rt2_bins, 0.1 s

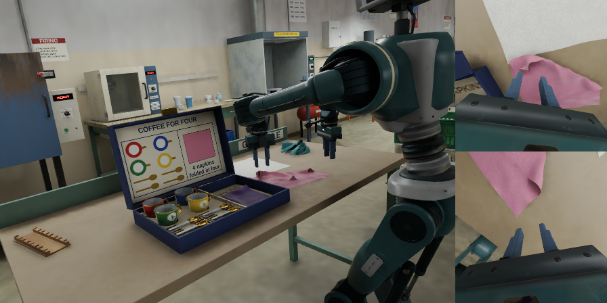R 350 -137 75, 1 0 -100, 89 -46 1, 34. L 525 77 67, -2 1 -100, -51 -86 0, 34. Base. Camera -370 1011 449, 74 -63 -24, -66 -74 -10

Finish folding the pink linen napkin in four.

0 128 128 128 128 129 125 176 120 131 133 127 127 123 176 128 128 128
